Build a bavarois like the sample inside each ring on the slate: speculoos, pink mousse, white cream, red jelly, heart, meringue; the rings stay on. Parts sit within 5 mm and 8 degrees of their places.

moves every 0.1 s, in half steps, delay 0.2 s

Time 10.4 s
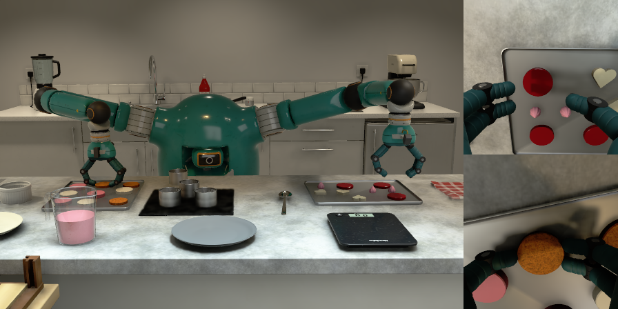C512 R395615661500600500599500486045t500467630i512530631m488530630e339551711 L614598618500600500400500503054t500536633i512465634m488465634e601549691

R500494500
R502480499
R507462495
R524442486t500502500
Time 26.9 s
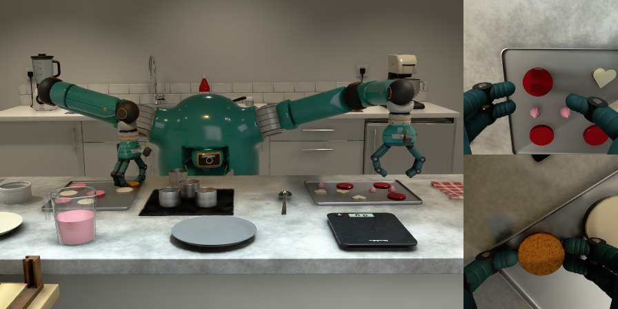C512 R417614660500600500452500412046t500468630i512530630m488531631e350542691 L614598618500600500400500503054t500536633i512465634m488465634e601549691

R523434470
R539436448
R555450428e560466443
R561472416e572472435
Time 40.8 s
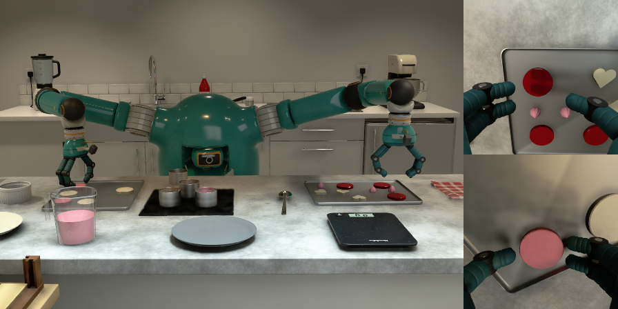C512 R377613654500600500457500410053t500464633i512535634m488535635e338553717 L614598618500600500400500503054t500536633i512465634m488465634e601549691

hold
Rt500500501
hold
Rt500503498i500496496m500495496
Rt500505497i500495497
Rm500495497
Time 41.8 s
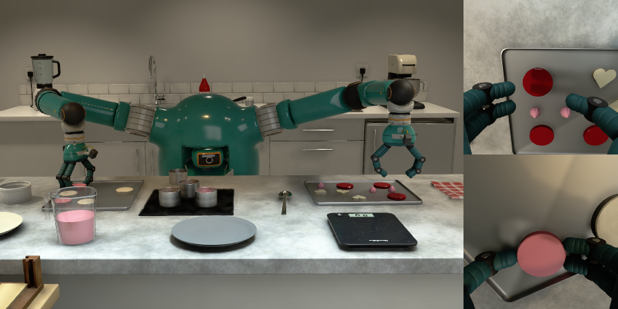C512 R377615654500600500457500410047t500467630i512531631m488531631e338553717 L614598618500600500400500503054t500536633i512465634m488465634e601549691

Rt500502499
hold
R500498500t500502498
R500494500
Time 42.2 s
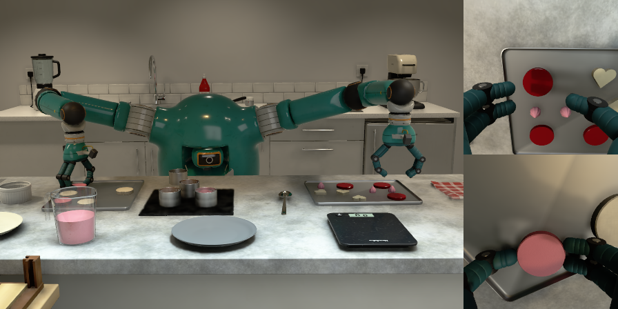C512 R377615654500600500457500410046t500467631i512531631m488531631e338553717 L614598618500600500400500503054t500536633i512465634m488465634e601549691

R502480499m500498500
R508464497
R526446492
R545436488
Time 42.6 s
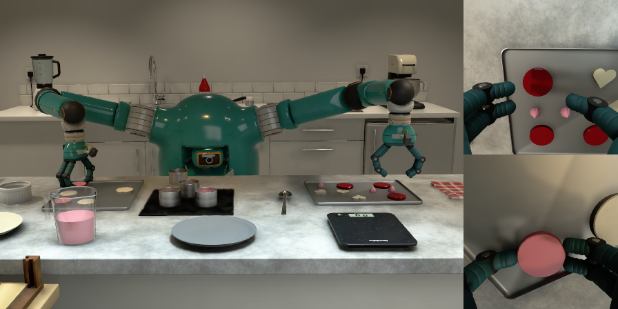C512 R377613654500600500457500410046t500468630i512530631m488531631e338553717 L614598618500600500400500503054t500536633i512465634m488465634e601549691

R571444482
R587460478e533462428
R598478476e541456425
R602488475e547458424
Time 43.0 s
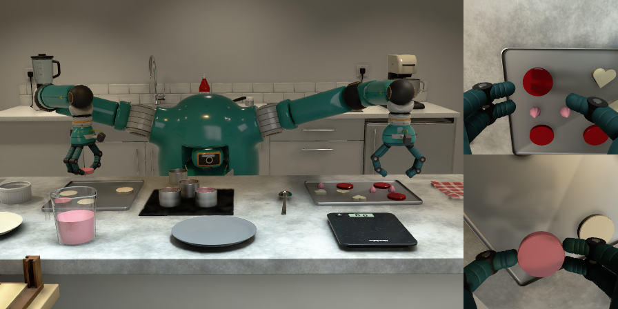C512 R387601651500600499457500410045t500468630i512530630m488530631e340549710 L614597618500600500400500503054t500536633i512465634m488465634e601549691

R602498475e553464422
R599500475e558468426
R602500475e563472427
R602500475e568474430
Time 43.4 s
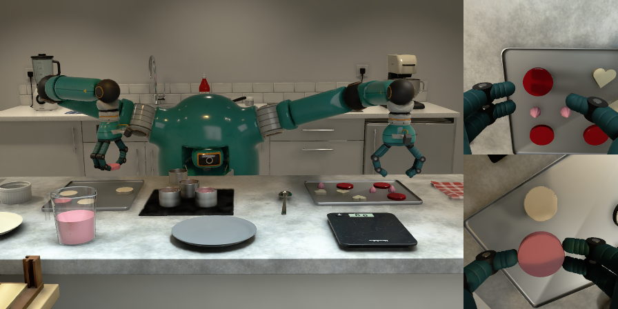C512 R408597646499600500457500410045t500468630i512530630m488530631e350540693 L614597618500600500400500503054t500536633i512465634m488465634e601549691

R600502476e574478434
R599502475i500499500e578480441
R599500475500500497500m500498499e583484444
R602500475e585490448
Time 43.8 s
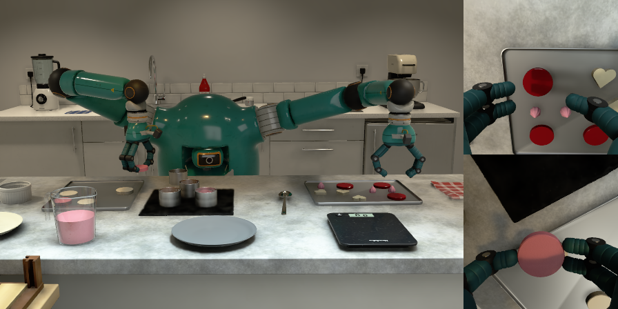C512 R430598640499600500457499410045t500468630i512530630m488530631e366534677 L614597618500600500400500503054t500536633i512465634m488465634e601549691

R596504477e586494455
R590508479
R575514482
R557520484m500499500
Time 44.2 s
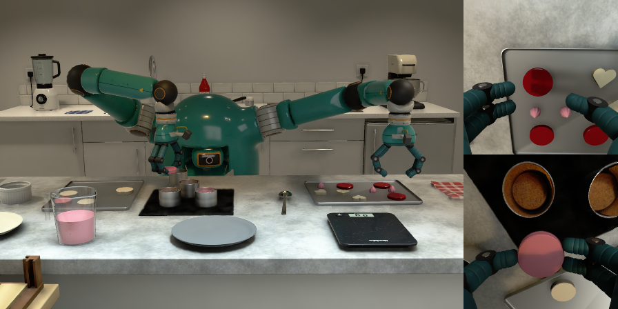C512 R452598635500600500457500410045t500468630i512530630m488530630e384531665 L614598618500600500400500503054t500536633i512465634m488465634e601549691

R533522492
R517520496
R504512499
R500504500
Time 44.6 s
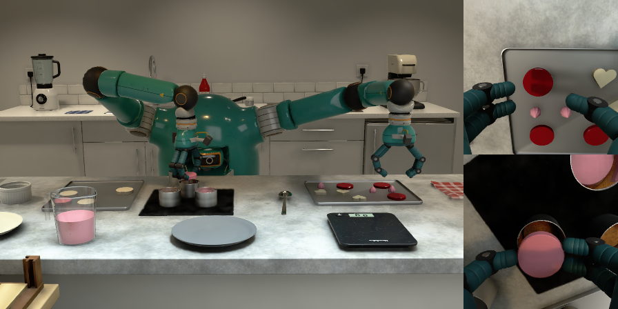C512 R465602632500600500457500410045t500468630i512530630m488530631e396533660 L614598618500600500400500503054t500536633i512465634m488465634e601549691

hold
Ri500499499
R499500498
R498502497
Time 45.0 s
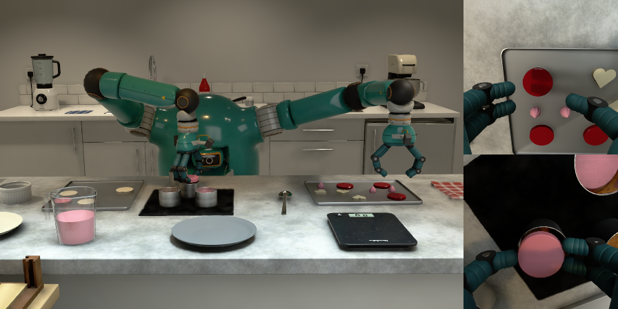C512 R465603632500600500457500410045t500468630i512530630m488530631e397534659 L614597618500600500400500503054t500536633i512465634m488465634e601549691

R498504497
hold
R500500497
hold
